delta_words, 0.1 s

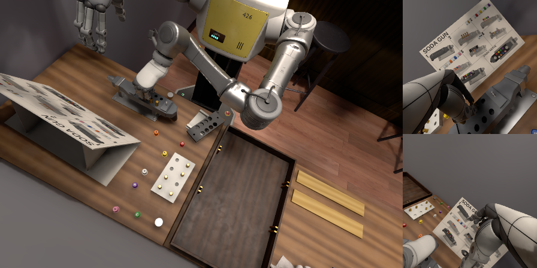R -151 392 449, 0 100 0, -35 0 -94, 104, tips 9 -10 133, 25 112 135, 7 113 135, -11 113 131. L -83 647 448, -2 100 -3, 62 3 79, 0, tips 16 -37 134, 17 -60 135, 7 -48 68, -11 -47 60. Base. Camera 766, 17 89 42, 98 -19 0

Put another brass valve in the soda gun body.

L left 1 down 2 near 2 close 1t501484495i503517493m500500500r500500500 B500500500
